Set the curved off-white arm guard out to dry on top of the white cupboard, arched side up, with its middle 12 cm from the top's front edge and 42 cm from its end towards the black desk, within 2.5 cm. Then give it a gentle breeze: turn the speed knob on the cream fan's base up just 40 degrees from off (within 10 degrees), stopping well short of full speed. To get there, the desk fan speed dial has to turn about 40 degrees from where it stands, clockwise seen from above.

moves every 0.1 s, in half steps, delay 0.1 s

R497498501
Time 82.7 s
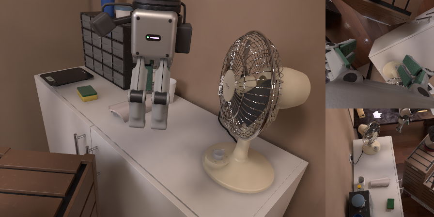C530 R497545330500600501505499600112

R496502514500498500500
R493510533500494500500
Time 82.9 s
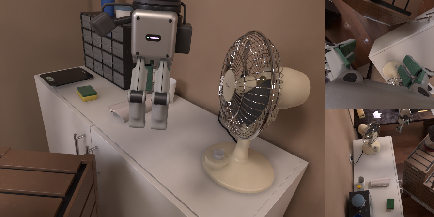C530 R497545330500600501505499600112

R488522559500490500500
R485532583500486500500
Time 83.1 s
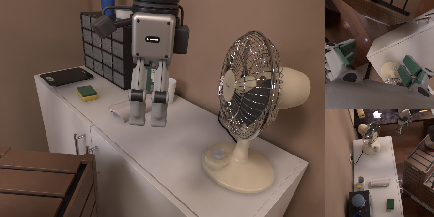C530 R496547335500600500502500600112

R482536598501484498500
R483536601503482499500
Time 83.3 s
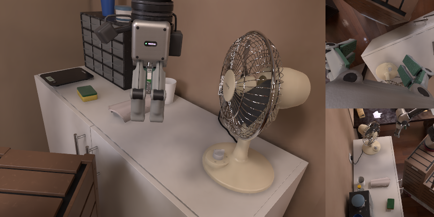C530 R495551345500600500496500600112

R481538600502482501500
R481538600502482501500
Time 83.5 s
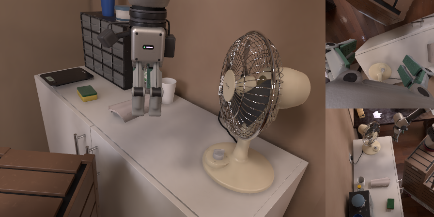C530 R493555356500600500489500599112

R483538601503482499500
R484538599503482499500
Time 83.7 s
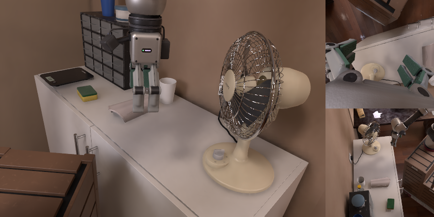C530 R491559366500600499483501598112

R484538599503482499500
R483538601503482499500
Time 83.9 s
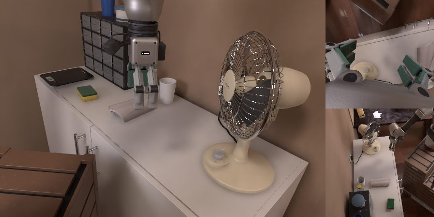C530 R489564377500600499476501597112

R481538600502482501500
R482538598502482501500
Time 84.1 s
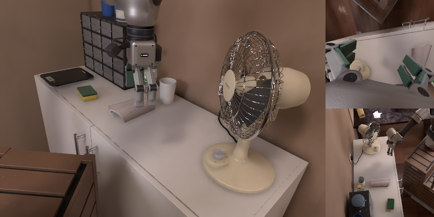C530 R487569388500600499470501595112

R484538599503482499500
R484536599504482500500
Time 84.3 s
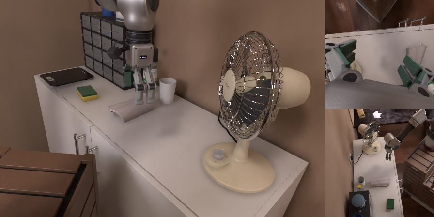C530 R486573399500600499463501593112

R484536599504482500500
R484538599503482499500
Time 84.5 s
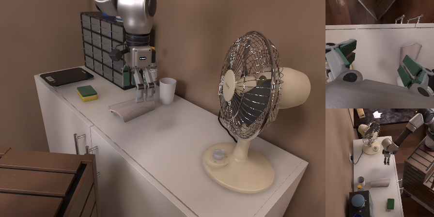C530 R484577410500600499457501590112

R482538598502482501500
R482538598502482501500
